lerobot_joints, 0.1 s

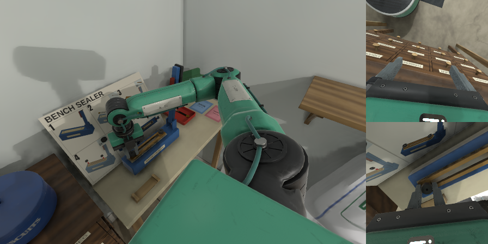R joints 70 61 -81 118 -102 87 81, 497 -294 86, -1 0 -100, -42 -91 0, 24. L joints 7 85 -10 130 84 -90 41, 396 420 148, 0 0 -100, 0 100 0, 110. Torso joints 632. Base. Head -56 43. Camera 110 -69 629, 40 -61 -68, -83 -56 1
{"right_j1.pos": 70.2, "right_j2.pos": 61.2, "right_j3.pos": -81.4, "right_j4.pos": 118.1, "right_j5.pos": -102.4, "right_j6.pos": 86.6, "right_j7.pos": 81.1, "right_grip.pos": 22, "left_j1.pos": 7.0, "left_j2.pos": 85.1, "left_j3.pos": -10.4, "left_j4.pos": 130.4, "left_j5.pos": 84.0, "left_j6.pos": -90.4, "left_j7.pos": 41.1, "left_grip.pos": 100, "t1.pos": 632.2, "forward.pos": 0.0, "left.pos": 0.0, "turn_left.pos": 0.0, "pan.pos": -56.1, "tilt.pos": 42.6}

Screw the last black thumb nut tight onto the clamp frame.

{"right_j1.pos": 70.8, "right_j2.pos": 61.3, "right_j3.pos": -81.8, "right_j4.pos": 118.2, "right_j5.pos": -102.5, "right_j6.pos": 86.7, "right_j7.pos": 100.3, "right_grip.pos": 16, "left_j1.pos": 7.3, "left_j2.pos": 85.1, "left_j3.pos": -10.3, "left_j4.pos": 130.5, "left_j5.pos": 84.2, "left_j6.pos": -90.6, "left_j7.pos": 41.1, "left_grip.pos": 100, "t1.pos": 630.6, "forward.pos": 0.0, "left.pos": 0.0, "turn_left.pos": 0.0, "pan.pos": -56.0, "tilt.pos": 42.7}
